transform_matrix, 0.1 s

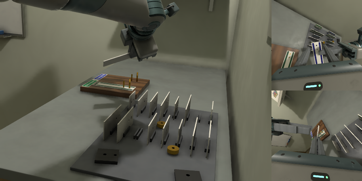R 585 -284 179, 20 84 -51, 24 -55 -80, 1. L 614 -249 216, 24 -55 -80, -20 -84 51, 63. Base. Camera 292 -1109 338, 33 89 -30, 94 -33 6
right matrix: 0.950 0.238 0.202 0.585 -0.041 -0.546 0.837 -0.284 0.309 -0.803 -0.509 0.179; gripper: 0.001
left matrix: 0.950 -0.203 0.239 0.614 -0.040 -0.835 -0.549 -0.249 0.311 0.511 -0.801 0.216; gripper: 0.063
base: 0.000 0.000 0.000

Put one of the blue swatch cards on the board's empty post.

right matrix: 0.950 0.238 0.202 0.585 -0.040 -0.547 0.836 -0.284 0.310 -0.803 -0.510 0.180; gripper: 0.000
left matrix: 0.949 -0.203 0.240 0.615 -0.040 -0.835 -0.549 -0.250 0.312 0.511 -0.801 0.213
